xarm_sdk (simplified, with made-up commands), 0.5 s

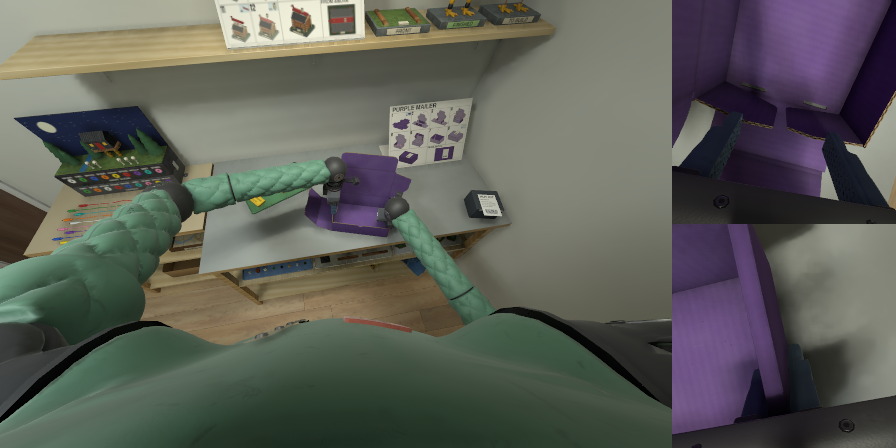R 654 -255 20, 34 -7 -94, -17 -99 1, 9. L 698 -16 100, 1 0 -100, -99 11 -1, 73. Base. Camera 126 -3 888, 51 -2 -86, -3 -100 0
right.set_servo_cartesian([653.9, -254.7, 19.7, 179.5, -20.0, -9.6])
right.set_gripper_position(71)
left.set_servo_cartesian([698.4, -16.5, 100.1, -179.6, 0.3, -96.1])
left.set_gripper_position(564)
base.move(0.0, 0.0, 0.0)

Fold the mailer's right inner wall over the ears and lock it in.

right.set_servo_cartesian([655.0, -254.2, 18.9, 179.5, -20.3, -9.3])
right.set_gripper_position(0)
left.set_servo_cartesian([695.4, 14.1, 141.2, -175.7, -7.7, -62.9])
left.set_gripper_position(588)
base.move(0.1, 0.0, 0.0)
